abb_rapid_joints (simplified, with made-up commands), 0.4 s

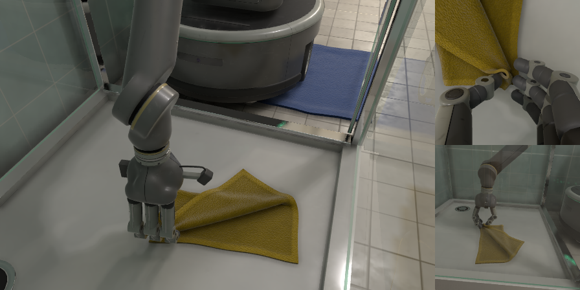R joints -6 66 5 66 -19 51 -11, 766 108 80, 9 1 -100, 98 17 9, 16, tips 0 -21 176, 30 18 178, 0 19 178, -30 18 178. Torso joints 80. Camera 1102 353 668, -68 -25 -68, -34 94 -1
MoveAbsJ [-6.0,65.9,4.7,65.8,-19.3,50.6,-11.4], v10, fine, tool0;
g_MoveTo 16.4;
Set_thumb [0.0,-21.0,175.9];
Set_index [30.3,18.3,177.9];
Set_middle [0.0,18.6,178.0];
Set_ring [-30.3,18.4,177.8];
Set_torso [79.5];

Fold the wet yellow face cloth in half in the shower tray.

MoveAbsJ [-6.7,61.2,4.5,70.5,-19.0,50.5,-10.1], v100, fine, tool0;
g_MoveTo 39.6;
Set_thumb [0.0,-32.5,176.0];
Set_index [30.3,31.0,178.1];
Set_middle [0.0,30.9,178.1];
Set_ring [-30.3,30.6,177.9];
